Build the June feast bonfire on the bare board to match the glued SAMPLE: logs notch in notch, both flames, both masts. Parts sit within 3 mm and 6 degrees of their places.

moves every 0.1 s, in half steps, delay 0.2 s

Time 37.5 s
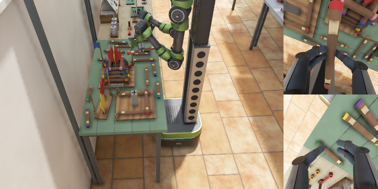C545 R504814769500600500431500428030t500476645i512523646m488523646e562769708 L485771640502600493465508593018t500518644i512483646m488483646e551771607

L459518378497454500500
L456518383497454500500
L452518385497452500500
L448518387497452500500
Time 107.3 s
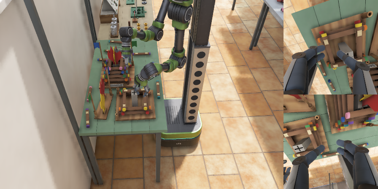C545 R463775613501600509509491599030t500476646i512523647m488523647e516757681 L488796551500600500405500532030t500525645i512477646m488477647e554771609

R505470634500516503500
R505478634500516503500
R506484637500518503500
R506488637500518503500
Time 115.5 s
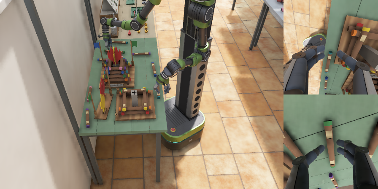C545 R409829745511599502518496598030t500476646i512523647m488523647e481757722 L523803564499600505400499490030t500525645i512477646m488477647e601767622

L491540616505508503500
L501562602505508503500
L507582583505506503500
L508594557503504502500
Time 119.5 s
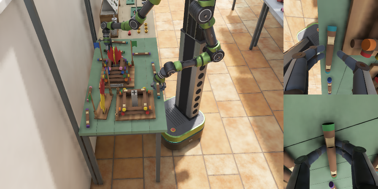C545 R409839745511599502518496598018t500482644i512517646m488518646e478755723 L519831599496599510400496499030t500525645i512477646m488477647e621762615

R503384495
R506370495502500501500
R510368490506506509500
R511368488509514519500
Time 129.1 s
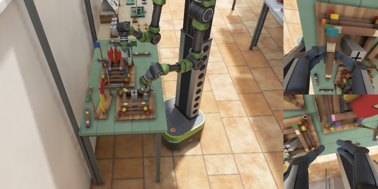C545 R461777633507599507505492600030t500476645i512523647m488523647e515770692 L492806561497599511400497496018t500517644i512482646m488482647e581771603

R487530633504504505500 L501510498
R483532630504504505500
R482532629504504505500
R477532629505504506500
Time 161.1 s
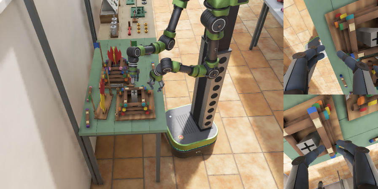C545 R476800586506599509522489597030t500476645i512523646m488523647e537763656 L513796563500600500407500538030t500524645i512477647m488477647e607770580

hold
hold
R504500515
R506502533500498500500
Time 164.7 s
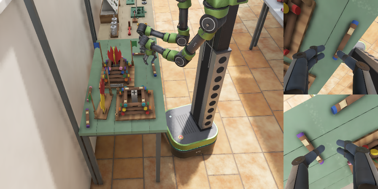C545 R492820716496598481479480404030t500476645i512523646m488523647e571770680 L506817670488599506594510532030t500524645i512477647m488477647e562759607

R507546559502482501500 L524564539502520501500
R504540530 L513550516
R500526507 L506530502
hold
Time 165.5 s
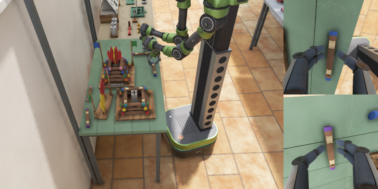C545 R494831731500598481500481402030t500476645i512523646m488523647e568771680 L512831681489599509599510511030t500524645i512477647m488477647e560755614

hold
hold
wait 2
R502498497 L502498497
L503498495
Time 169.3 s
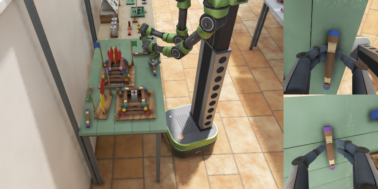C545 R494831731500598481500481402030t500476645i512523646m488523647e568771680 L512835680490599509599509512018t500519644i512484646m488484646e560756613

L459432399500472500500
L456444385500466500500
L459456378499460502500
L465464377500456503500
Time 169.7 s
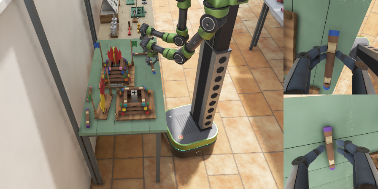C545 R494831731500598481500481402030t500476645i512523646m488523647e568771680 L506823669489599509597509521018t500519644i512484646m488484646e562760605

L471468379500454503500
L473470380502454504500
L474470381500454503500
L473472383500454503500
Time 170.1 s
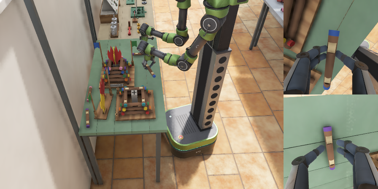C545 R494831731500598481500481402030t500476645i512523646m488523647e568771680 L499816647486599506589510545018t500519644i512484646m488484646e567764593

L470472383499452502500
L468470386500452500500
L463470386500452500500
L460468388498454499500
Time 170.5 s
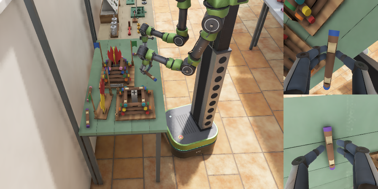C545 R494831731500598481500481402030t500476645i512523646m488523647e568771680 L494811626483599503572510568018t500519644i512484646m488484646e572767585

L455468384498454499500
L450468384497454498500
L444468382498454496500
L443470381498454496500
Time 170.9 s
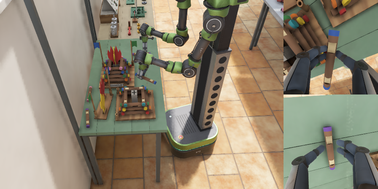C545 R494831731500598481500481402030t500476645i512523646m488523647e568771680 L487806606484599498550510586018t500519644i512484646m488484646e571767580

L443470381498456499500
L446474379498458499500t500479492i500519492m500519492
L450482376499460502500
L456490373499462502500
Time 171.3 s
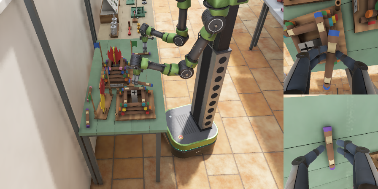C545 R494831731500598481500481402030t500476645i512523646m488523647e568771680 L477800585488599493524509597018t500519644i512484646m488484646e563765575

L464508378499470502500
L473526393497478500500
L484542422498486499500
L491546457
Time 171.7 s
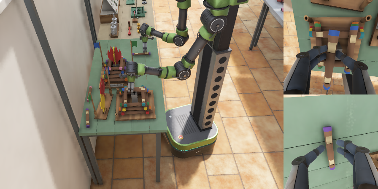C545 R494830731500598481500481402030t500476645i512523646m488523647e568771680 L468799563490599491501509600018t500519644i512484646m488484646e556761568

L498536482
L502520497499500502500
hold
hold
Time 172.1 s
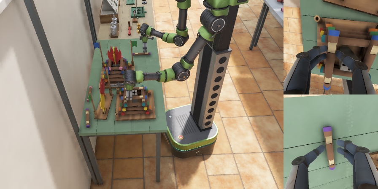C545 R494830731500598481500481402030t500476645i512523646m488523647e568771680 L466806553491599490495510599018t500519644i512484646m488484646e554760564

hold
hold
hold
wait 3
L502498501
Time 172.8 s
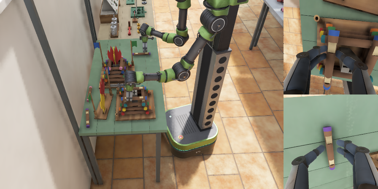C545 R494830731500598481500481402030t500476645i512523646m488523647e568771680 L466807553490599489495510599018t500519644i512484646m488484646e555760565

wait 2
R501510498 L503506502500498500500
R501520498500498500500 L505514503501498498500
R501534498 L505520503500498497500
R502540501499498502500 L503520502t500484494i500515494m500514494
R502538501 L502518501t500495498i500505498m500505498
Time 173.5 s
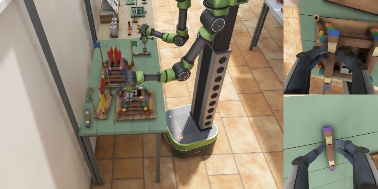C545 R494833730501598481500481402030t500476645i512523646m488523647e568771680 L466809553491599489494510599018t500519644i512484646m488484646e555760565

R502528501t500503501i500497501m500495500 L502516501t500501500i500499500m500499500
R502516501t500504501i500496501m500494500 Lt500502500i500498500m500498500
R503506500t500504500i500495500 Lt500503500i500497500m500497500
Rt500505500i500494499m500495499 Lt500503500i500497500m500497500
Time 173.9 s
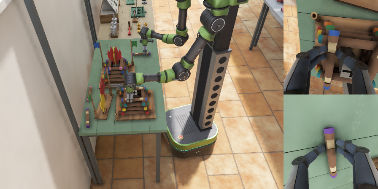C545 R494839731500598480501480402029t500476645i512523646m488522647e568771680 L466812553492599489494511599020t500521645i512484647m488483647e555760565

Rt500504499i500496499
Rt500512496i500491497m500490497 Lt500500501i500496500m500496500
Rt500520491i500484494m500484493 Lm500497500
Rt500522490i500482493m500481492 Lt500500501
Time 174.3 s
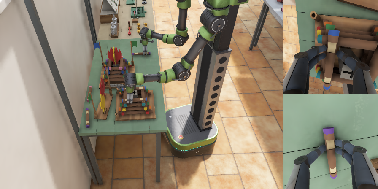C545 R494839731500598481501481402021t500480645i512518647m488518647e568771680 L466813553492599489494511599027t500524645i512480647m488480647e555760565

Ri500482493 L503496500
L503486500t500501500
L503470500500498500500
L500444493503496500500
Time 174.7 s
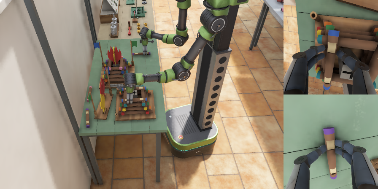C545 R494839731500598480501480402018t500482644i512517646m488517646e568771680 L466812553492599489494511599029t500524646i512477647m488477647e555760565

L499422484504490498500
R503498500 L492408463505480496500
R501494498 L487402442509470494500
R501482498 L481406423512464494500
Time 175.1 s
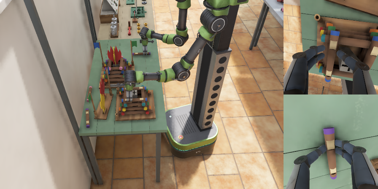C545 R494839731500598480501480402018t500482644i512517646m488517646e568771680 L466804552492599490492510599030t500524646i512477647m488477647e554760564

R501464498 L483414414513460492500
R503436495 L483428414512464494500
R505410489 L484438420511470495500
R510392473 L488454435507480497500
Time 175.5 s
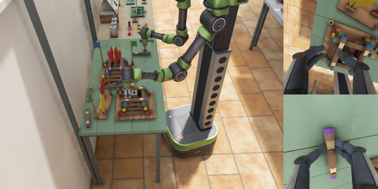C545 R494837731500598480501480402018t500482644i512517646m488517646e568771680 L463788541498600495472504596030t500524646i512477647m488477647e547754557

R515386452 L492466453
R521396426 L497482473
R523408409
R528428392
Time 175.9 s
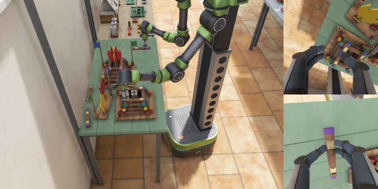C545 R495820726500598481501481402018t500482644i512517646m488517646e571770679 L460779529500600500459500591030t500524646i512477647m488477647e542748549

R530444382
R533462374
R533476371
R532484368499496502500
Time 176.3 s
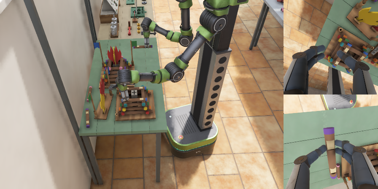C545 R499806709500598481501481402018t500482644i512517646m488517646e579769678 L460778527500600500459500591030t500524646i512477647m488477647e541747549

R531490367498492503500
R526492366497478508500
R522492366497464508500
R513492364497450508500
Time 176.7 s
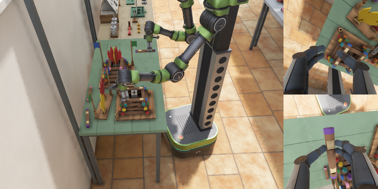C545 R504802686499598481503482402018t500482644i512517646m488517646e588768684 L460778527500600500459500591030t500524646i512477647m488477647e541747549

R507492363495442507500
R500492362495438504500 L502498501
R494492363497436500500
R487492363500434497500
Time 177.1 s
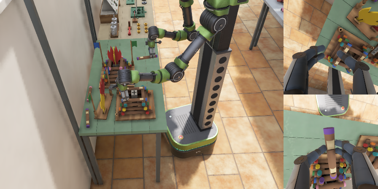C545 R507800662500598481529482406018t500482644i512517646m488517646e586767693 L460778527500600500459500591030t500524646i512477647m488477647e541747549

R481492361502432494500
R474492361504432491500
R470490363504432491500
R463490366502434494500
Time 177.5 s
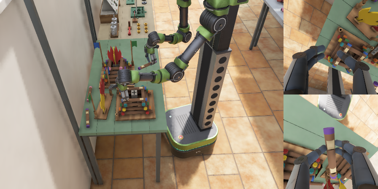C545 R505799638508598483563481424018t500482644i512517646m488517646e572770689 L460778527500600500459500591030t500524646i512477647m488477647e541748549

R461490369500432497500
R458492372498434499500
R458494372497436500500
R457496371497442500500
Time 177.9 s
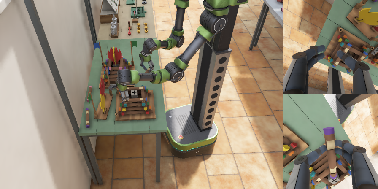C545 R499798612519598492589479460018t500482644i512517646m488517646e554769669 L460778527500600500459500591030t500524646i512477647m488477647e541748549

R457500374497448500500
R459508385499458502500
R466518402499468502500
R477526432
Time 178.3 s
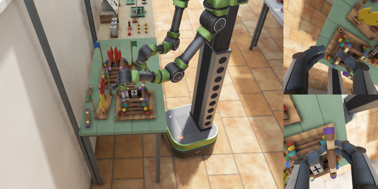C545 R492797592521598498597479490018t500482644i512517646m488517646e546765657 L460778527500600500459500591030t500524646i512477647m488477647e541748549

R487530464497492500500
R495524489
hold
hold
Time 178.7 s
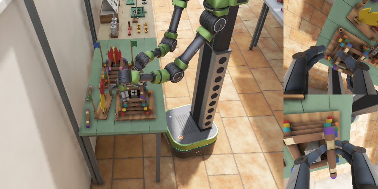C545 R487801578521598502598479504018t500482644i512517646m488517646e541761647 L460779527500600500459500591030t500524646i512477647m488477647e541748549

hold
hold
hold
R502498501
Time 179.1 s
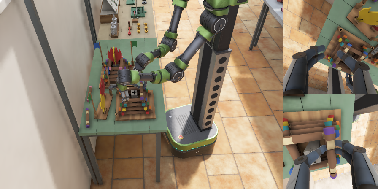C545 R487803577521598501598479504018t500482644i512517646m488517646e541761648 L460778527500600500459500591030t500524646i512477647m488477647e541748549

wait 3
R500498503
R501498506 L501498506
hold
R501498506
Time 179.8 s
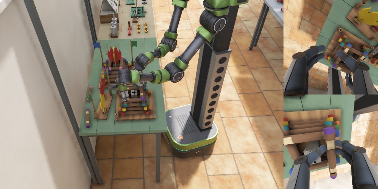C545 R487803577521598501598479504018t500482644i512517646m488517646e541761648 L460778527500600500459500591030t500524646i512477647m488477647e541748549

hold
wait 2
R499508504497500500500
R498518503
R497522505
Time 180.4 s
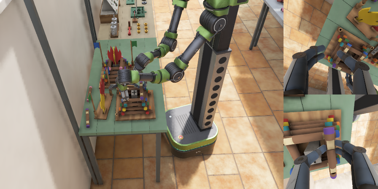C545 R487803577521598501598479504018t500482644i512517646m488517646e541761648 L460778527500600500459500591030t500524646i512477647m488477647e541748549

R498522503t500515494i500486494m500486494
R500518503t500505498i500495498m500495498
R502516504t500499500i500501500m500501500
R500510503t500498500i500502500m500502500
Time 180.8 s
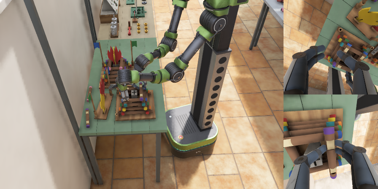C545 R486806578521598500598479504018t500482644i512517646m488517646e541761649 L460778527500600500459500591030t500524646i512477647m488477647e541748549

Rt500497500i500503500m500503500
Ri500503500m500503500
R500498503
R500486503t500501500i500503501m500501500
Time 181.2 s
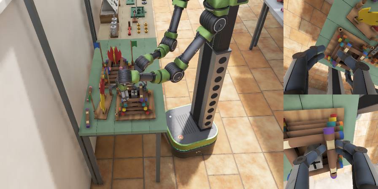C545 R486808578521598500598479504023t500479645i512519646m488520647e541761649 L460778527500600500459500591030t500524646i512477647m488477647e541748549

R500470503t500501500
R499456504499502504500t500501500i500502500m500501500
R500450507499508509500t500499501
R501454516500516514500t500498501m500502500
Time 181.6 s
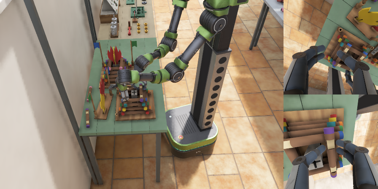C545 R486806578521598500598479504026t500478644i512522647m488522647e541761649 L460778527500600500459500591030t500524646i512477647m488477647e541748549

R500460527502522521500t500498501m500501500
R498472533503526524500
R498478538504526522500t500499500
R496486537504520518500
